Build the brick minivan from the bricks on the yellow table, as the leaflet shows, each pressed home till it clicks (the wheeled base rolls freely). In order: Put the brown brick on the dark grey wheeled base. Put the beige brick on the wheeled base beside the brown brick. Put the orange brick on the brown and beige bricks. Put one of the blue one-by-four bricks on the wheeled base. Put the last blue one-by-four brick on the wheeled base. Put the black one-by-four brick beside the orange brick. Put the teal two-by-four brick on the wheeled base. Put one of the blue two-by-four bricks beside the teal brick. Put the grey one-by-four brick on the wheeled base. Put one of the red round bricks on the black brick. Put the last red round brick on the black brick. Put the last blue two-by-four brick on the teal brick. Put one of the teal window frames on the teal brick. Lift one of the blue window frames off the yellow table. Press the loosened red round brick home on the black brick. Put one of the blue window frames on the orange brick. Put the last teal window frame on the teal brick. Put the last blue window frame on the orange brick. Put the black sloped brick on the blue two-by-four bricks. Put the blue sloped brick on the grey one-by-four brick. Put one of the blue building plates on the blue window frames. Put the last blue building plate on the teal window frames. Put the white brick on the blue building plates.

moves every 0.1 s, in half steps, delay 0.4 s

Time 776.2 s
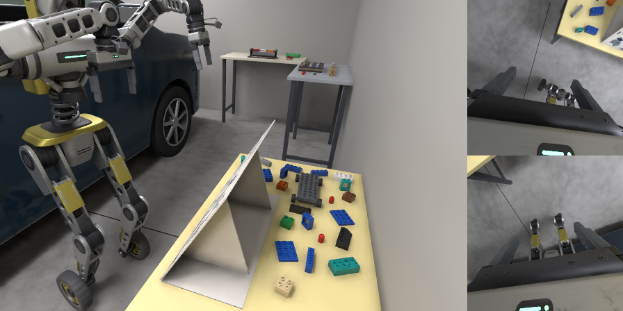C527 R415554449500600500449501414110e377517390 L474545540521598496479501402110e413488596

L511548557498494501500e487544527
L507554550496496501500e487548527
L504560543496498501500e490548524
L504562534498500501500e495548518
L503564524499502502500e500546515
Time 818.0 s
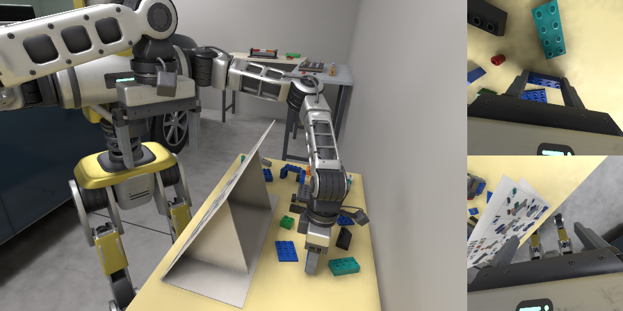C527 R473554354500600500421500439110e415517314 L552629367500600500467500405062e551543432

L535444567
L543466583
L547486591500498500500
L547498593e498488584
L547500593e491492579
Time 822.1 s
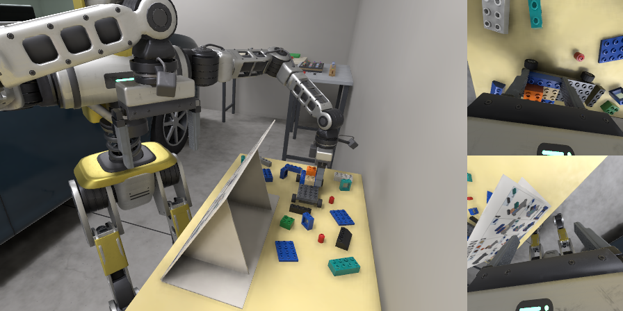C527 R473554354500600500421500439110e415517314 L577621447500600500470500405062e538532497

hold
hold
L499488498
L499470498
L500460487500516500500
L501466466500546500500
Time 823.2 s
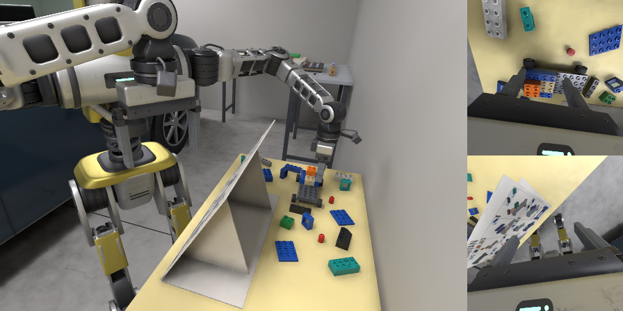C527 R473554354500600500421500439110e415517314 L577614442500600500449500414073e539532496

L447514453500582500500
L448522454500580500500e519500469
L451528458500576500500e521500465
L458526464500566500500e517502466
L470520473500550500500e513504474
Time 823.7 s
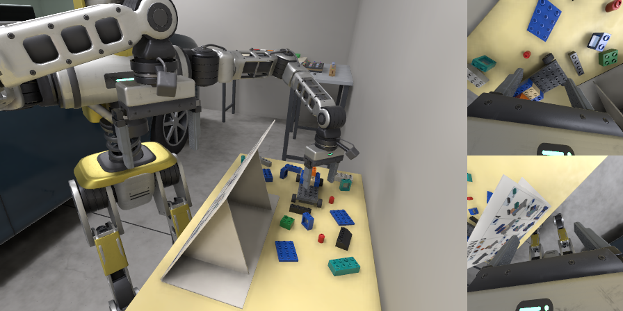C527 R473554354500600500421500439110e415517314 L568614426500600500403500474084e544533488

L482514484498532501500
L493506495
hold
L500500500
hold
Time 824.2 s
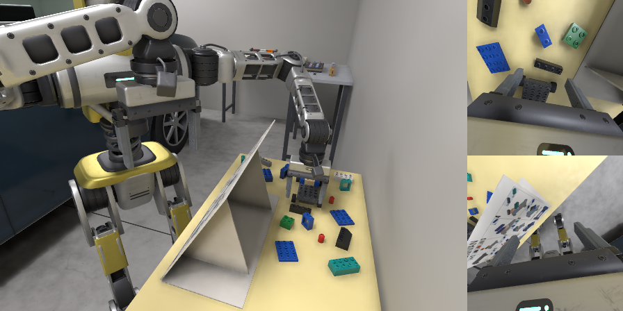C527 R473554354500600500421500439110e415517314 L557621416500600500406500534084e548534480

L500512500
L500532500
L500540500
L498534501
L498520501
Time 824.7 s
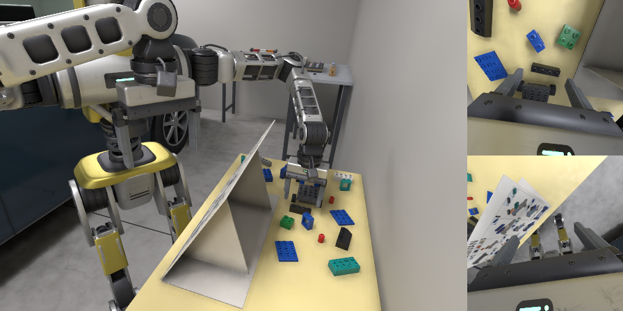C527 R473554354500600500421500439110e415517314 L556623416500600500407500537084e548534480

L500508500
hold
hold
L500500500500500500466
hold
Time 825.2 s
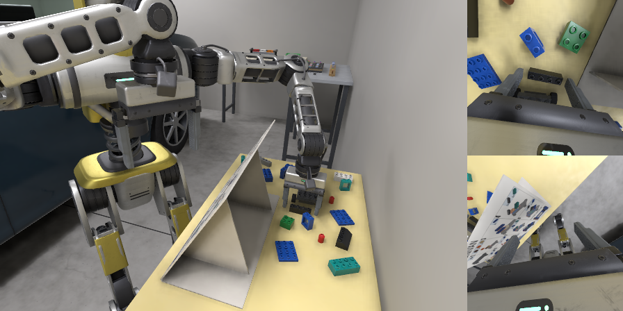C527 R473554354500600500421500439110e415517314 L556629416500600500407500537084e549536477

hold
hold
hold
hold
L500488500
L500470500
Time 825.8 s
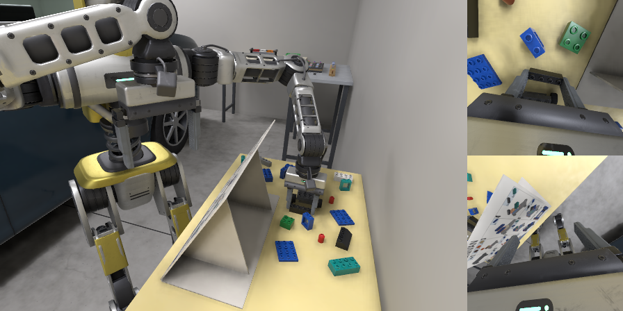C527 R473554354500600500421500439110e415517314 L556629416500600500407500537062e549536477

L501440502
L503418507500498500500
L511414530500496500500
L521426555
L531452577501496502500
L538478592
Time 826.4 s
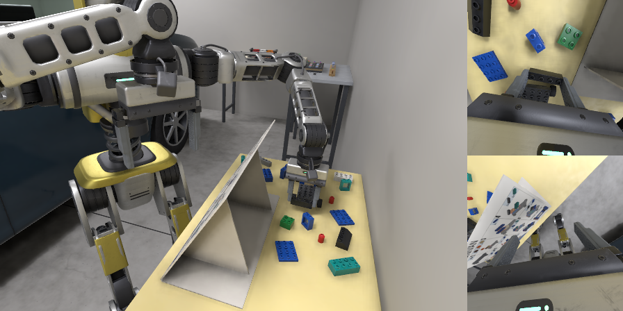C527 R473554354500600500421500439110e415517314 L556617417500600499407500536062e547533483

L540494598500496500500
L539500600502496499500e447506555
L539506597502496499500e454508545
L537514591e462506533
L529518572500498500500
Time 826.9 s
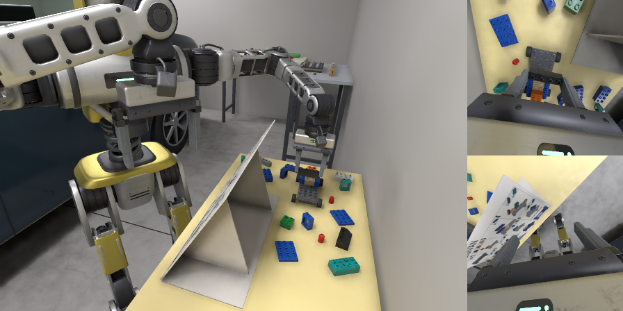C527 R473554354500600500421500439110e415517314 L565606438500600499405500533062e535532501

L520518548
L509510524
L502502506
L500500500
hold
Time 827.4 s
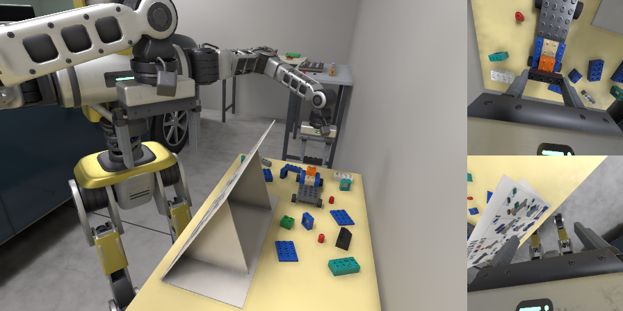C527 R473554354500600500421500439110e415517314 L573609459500600500405500531062e526533509

hold
L500512497500498500500
L500524497
L500532500
L500534500
L499532498
L499526498
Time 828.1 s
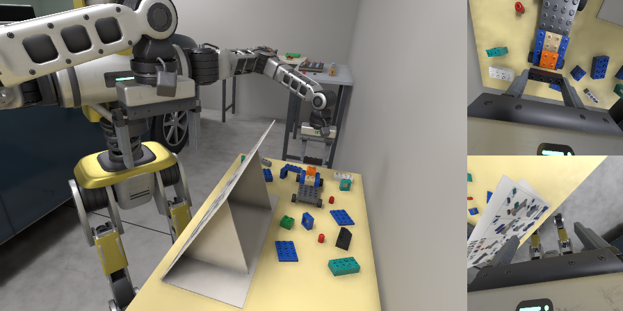C527 R473554354500600500421500439110e415517314 L574612460500600500405500530062e526533509

L500518500
L502514499
L500516500
L500520500
L500520503
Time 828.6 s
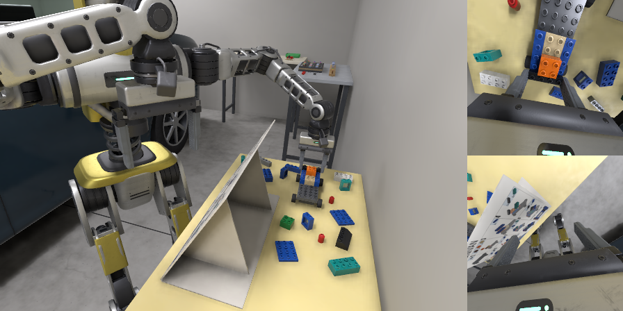C527 R473554354500600500421500439110e415517314 L573619460500600500405500530062e529533507

hold
L501508504
L501502504
hold
L500500500
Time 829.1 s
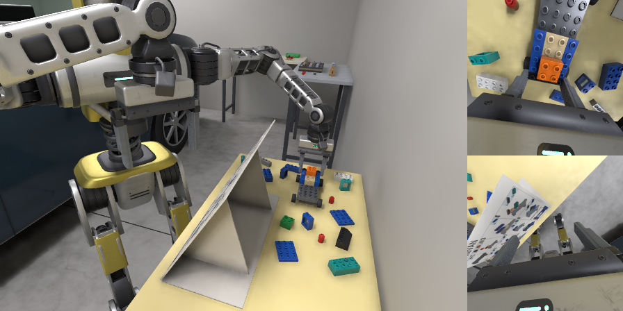C527 R472554354501600500421501439110e415517314 L573621459500600499405500530062e530532506

hold
hold
L500500500500498500511
hold
hold
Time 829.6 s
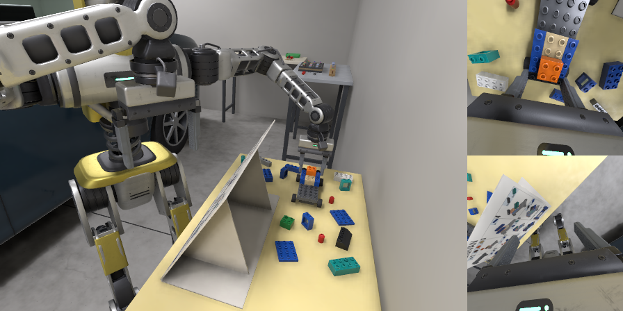C527 R473554354500600500421500439110e415517314 L574621460500600500405500530062e530532506

hold
L500498500
L500482500
L498464494
L488462463500494500500e500504500
L478472428500488500511e521506481
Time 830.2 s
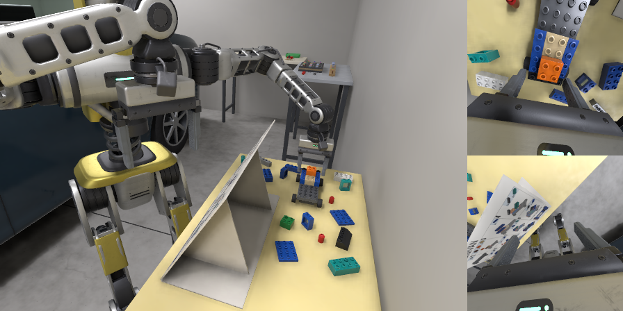C527 R473554354500600500421500439110e415517314 L574621460500600500404500529073e530532506

L473484406500486500500
L474494398500486500500
L480500395501484502500
L486502393500484500500
L493500393500484500500
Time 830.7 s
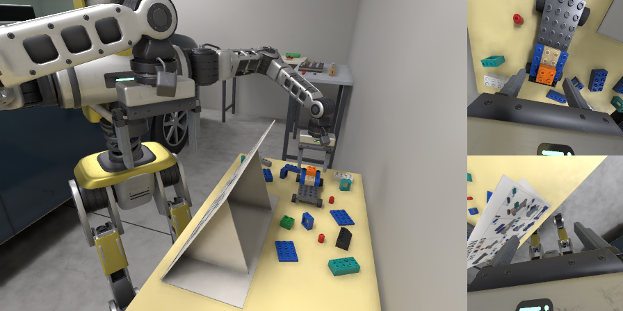C527 R473554354500600500421500439110e415517314 L570614449500600500403501523084e533533503

L501500392500484500500
L506500393498484501500e544494401
L508502391498484501500e536490397
L509504393499484498500e526496395
L508510394499486498500e516510398
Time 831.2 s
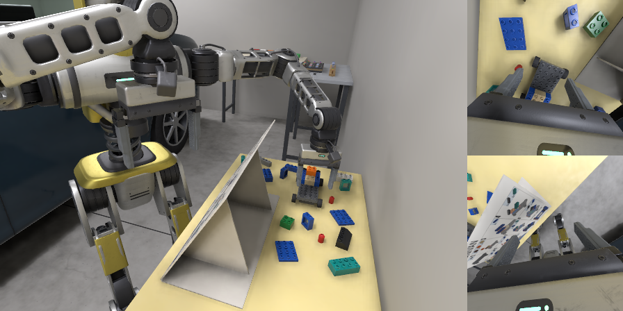C527 R473554354500600500421500439110e415517314 L567613420500600500400500509084e548532481

L508516394500486500500e507514397
L509520396500484500500e499514393
L509522396499484498500
L507522403499486498500
L504518422500488500500
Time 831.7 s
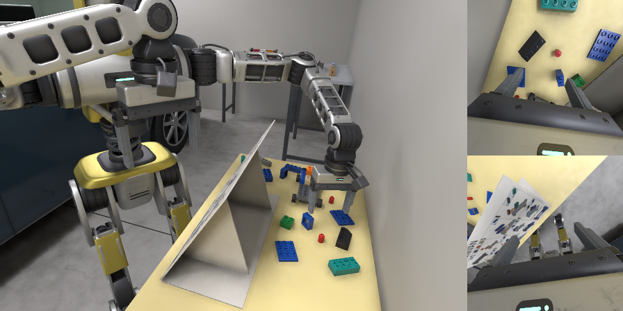C527 R473554354500600500421500439110e415516314 L569615390500600500400500494084e554533452

L504514448500492500500
L504506473
hold
hold
L500500500
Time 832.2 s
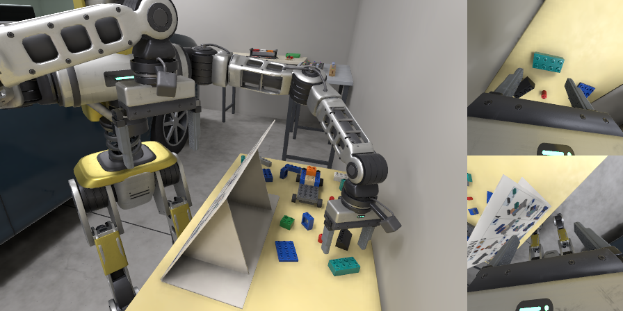C527 R473554354500600500421500439110e415517314 L571620365500600501402500480084e550539427

L500504500
L500522500
L500538500
L498538501
L500528500
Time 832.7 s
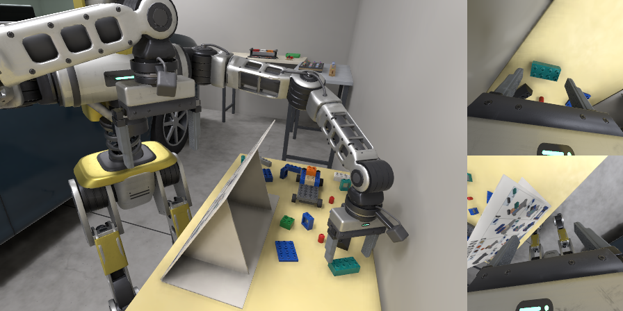C527 R473554354500600500421500439110e415517314 L571621363500600500402500480084e549540426

L500514500
L500504500
hold
L500500500500500500466
hold
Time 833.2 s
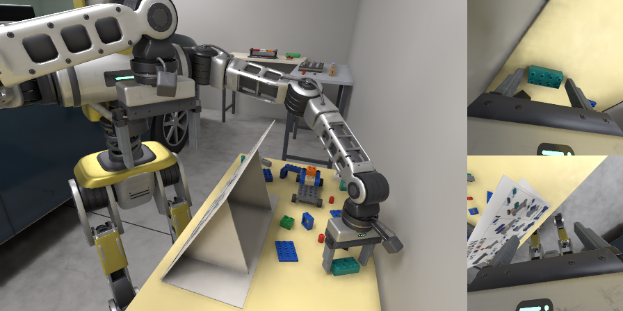C527 R473554354500600500421500439110e415517314 L571629363500600500402500480084e548544424

L500500500
hold
hold
hold
L500488500
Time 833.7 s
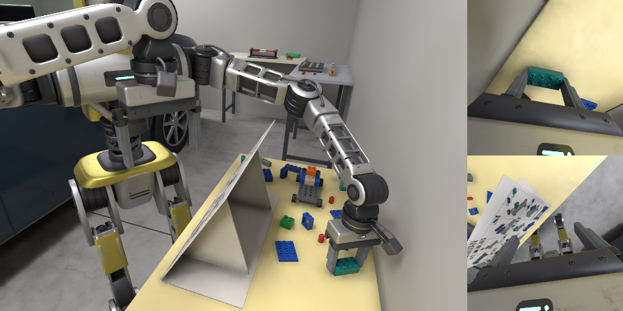C527 R473554354500600500421500439110e415517314 L571629363500600500402500480062e548544424

L500472503500502500500
L498448517500508500500e518464529
L499434537500512500500e524452552
L497444564500516500500e524456578
L496464585500518500500
L495484596501518502500
L495494599501518502500
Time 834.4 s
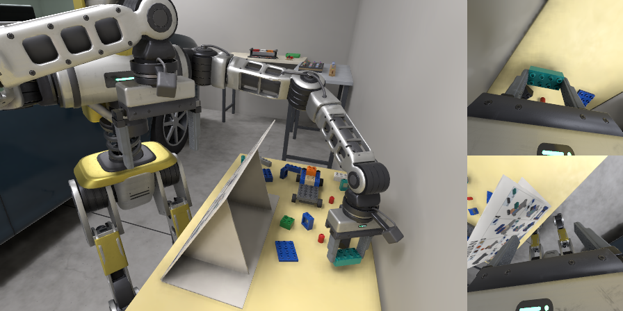C527 R473554354500600500421500439110e415517314 L571619367500600500401500485062e551537431

L493500600501518502500
L493500600500518500500
L495500599500518500500
L495500599501518502500
L496502601501518502500
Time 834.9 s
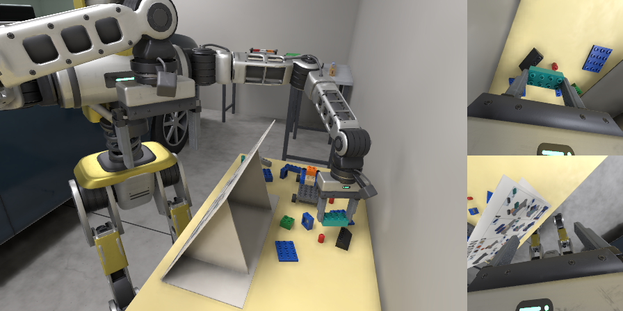C527 R473554354500600500421501439110e415517314 L569614393500600500400500503062e554533458

L496502601500518500500
L493500597500516500500
L494500592500516500500
L496500572501514502500
L497500548501508502500
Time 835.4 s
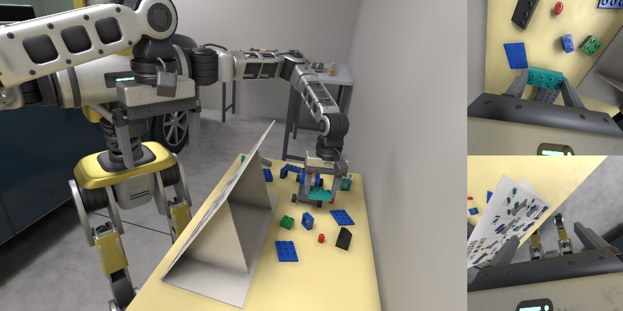C527 R473554354500600500421500439110e415517314 L567614420500600500402500520062e546532484

L499500524502504499500
hold
hold
hold
hold
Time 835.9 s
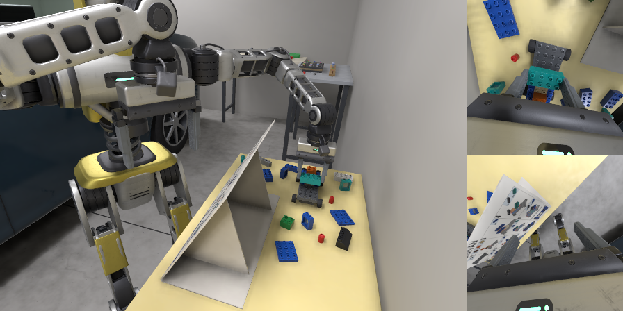C527 R473554354500600500421500439110e415517314 L566614437500600500405500530062e538532498

L500512500
L503524500
L502526503
L501522504
L498514501
L500512500
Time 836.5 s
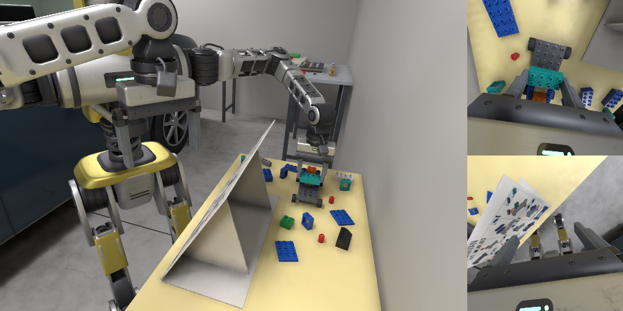C527 R473554354500600500421500439110e415517314 L566616437500600500405500530062e538532497

L500522500
L500530500
L502532503
L502526506
L502516506
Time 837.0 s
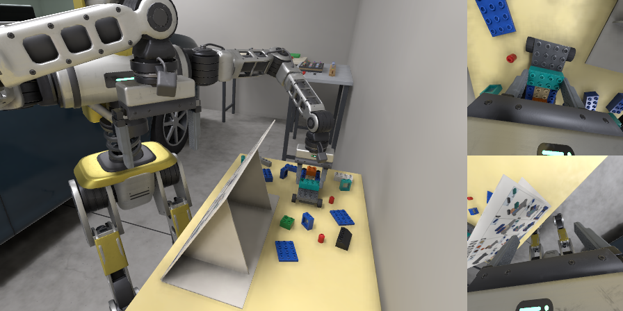C527 R472554354501600500421501439110e415517314 L566621437500600500405501530062e540532495

L502506506
L501502504
hold
L500502500
hold
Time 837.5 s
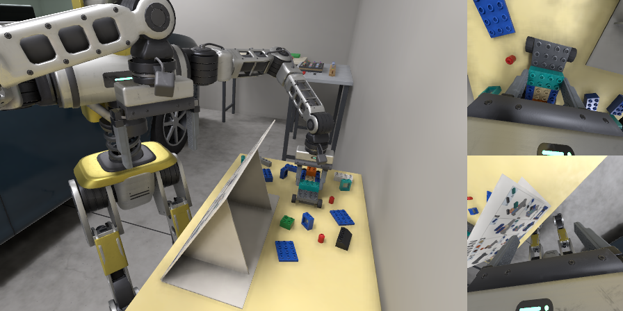C527 R472554354501600500421501439110e415517314 L567621437500600500405500530062e540533495

hold
hold
hold
hold
hold
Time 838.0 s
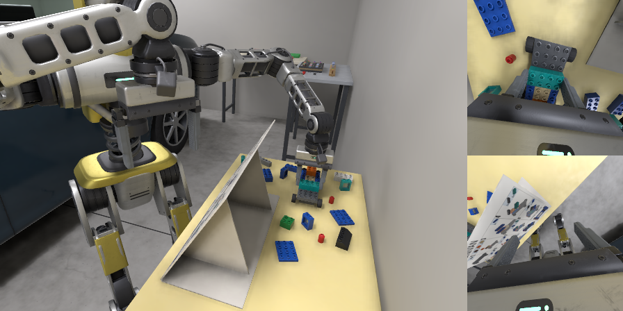C527 R473554354500600500421500439110e415517314 L567621438500600500405500530062e539532495

L500502500500500500511
hold
hold
hold
hold
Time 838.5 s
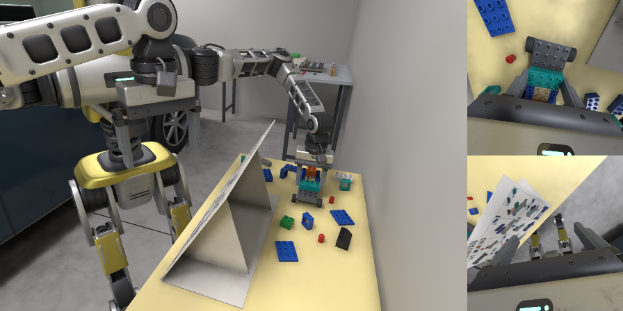C527 R473554354500600500421500439110e415517314 L567621438500600500405500530062e539532495

L500486500
L500466500
L493454501500522500500e482502519
L478454502500554500500e479504522
L463470504500572500500e476504524
L448488506500576500500e479502522
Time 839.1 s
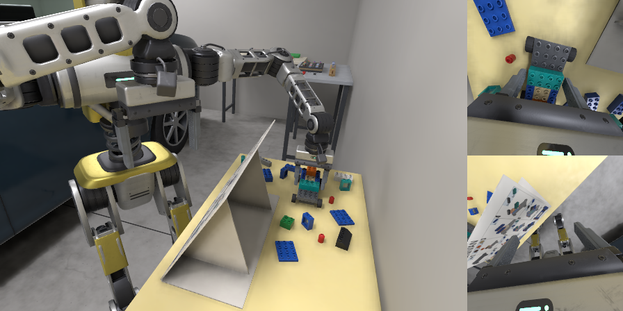C527 R473554354500600500421500439110e415517314 L567619438500600500405500530073e539532497

L451498506501564502500e484502518
L463502504501548502500
L478502502500528500500
hold
L498500501
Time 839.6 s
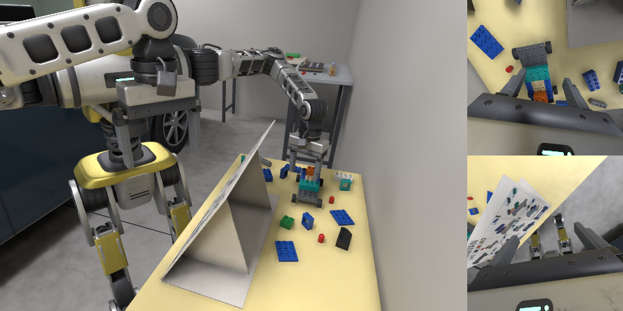C527 R473554354500600500421500439110e415517314 L557611439500600500434500575073e533533503

L500500500500500500500
hold
B500500507
B501500522
L500500503 B503500540
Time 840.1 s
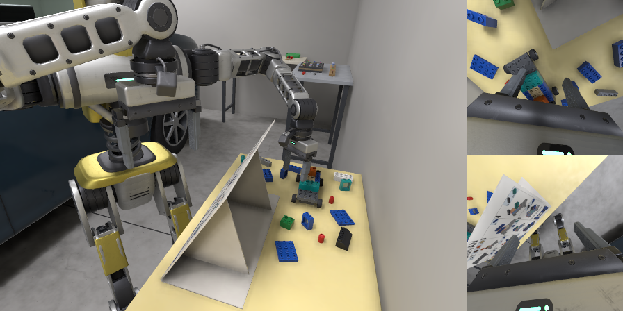C527 R473554354500600500421500439110e415517314 L554611439500600500448500586073e532533504

B504500553
R503500500 B505500558
R501500502 B504500555
B503500545
L500500500 B502500529
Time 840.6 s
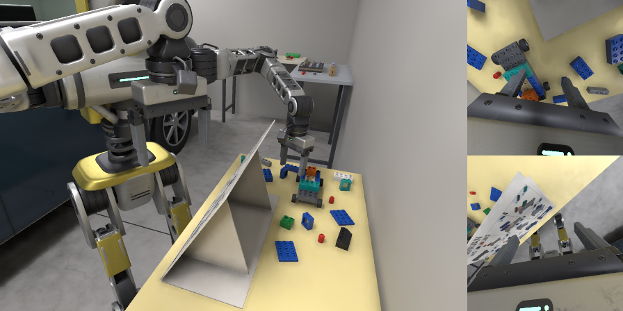C527 R481554359500600500428500431110e428517313 L552611452500600500439500579073e524533514

hold
R498500496 L501500497
hold
hold
hold
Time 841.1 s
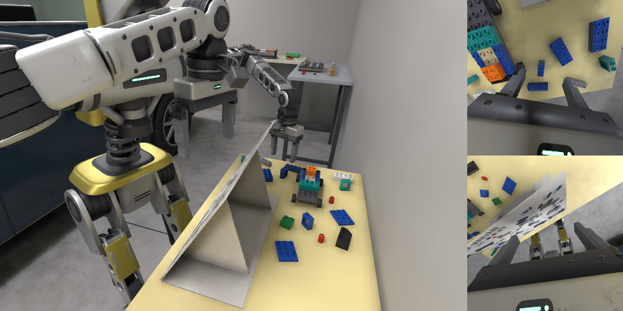C527 R491554366500600500438500421110e446517313 L548611468500600500429500570073e511533526

L490508498500516500500
L479516497500536500511
L468524497500550500500
L463528495500558500500
L463528495500562500500
